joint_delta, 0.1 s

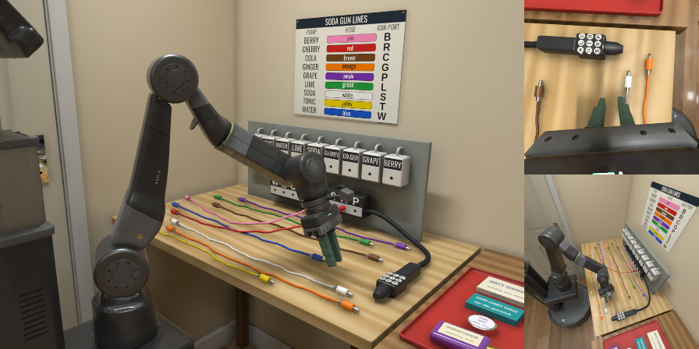R joints 26 24 97 -24 48 68, 430 -325 61, 7 -37 -93, -98 -18 0, 22. Torso joints 264. Base. Camera -368 -861 501, 70 68 -24, 70 -72 1

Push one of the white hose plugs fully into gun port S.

R528504508484507551500 B500500500
